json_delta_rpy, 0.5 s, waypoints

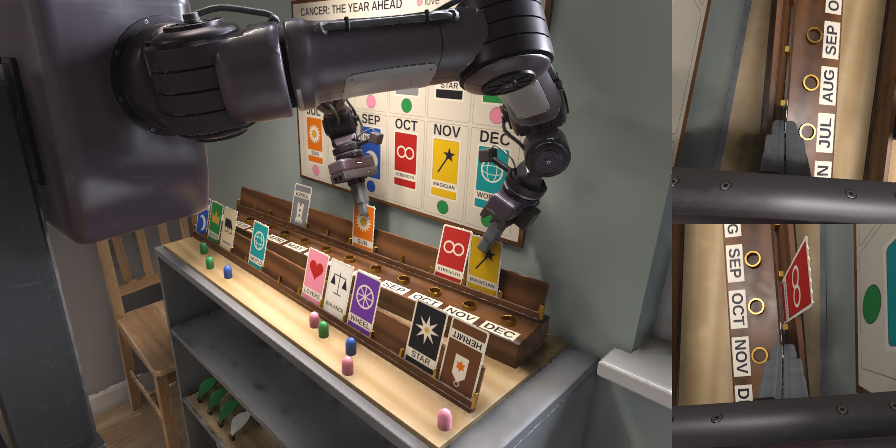R 597 -276 1059, 0 42 -91, 100 -1 -1, 0. L 606 36 1054, -8 -42 -90, -100 1 8, 0. Base. Camera -193 -675 1428, 66 66 -36, 70 -71 -2

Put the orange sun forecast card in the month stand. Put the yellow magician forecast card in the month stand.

{"right": {"position": {"x": -0.5, "y": -0.2, "z": 0.1}, "rotation": {"roll": 0.1, "pitch": 0.1, "yaw": 0.0}, "grip": 0.11}, "left": {"position": {"x": -0.4, "y": -0.1, "z": 0.0}, "rotation": {"roll": -0.2, "pitch": 0.0, "yaw": 0.0}, "grip": 0.13}, "base": {"forward": -0.3, "left": -0.4, "turn_left": 0.0}}
